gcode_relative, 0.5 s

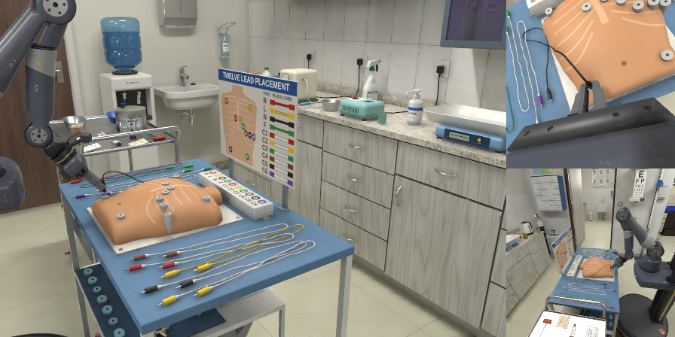R 372 -47 104, 61 -10 -79, -16 -99 0, 11. Base. Camera 103 -1300 563, 51 79 -32, 84 -55 -1

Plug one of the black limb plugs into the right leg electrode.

G91 G1 X1.4 Y-0.5 Z-7.5 A0.0 B0.0 C0.0 S0.0
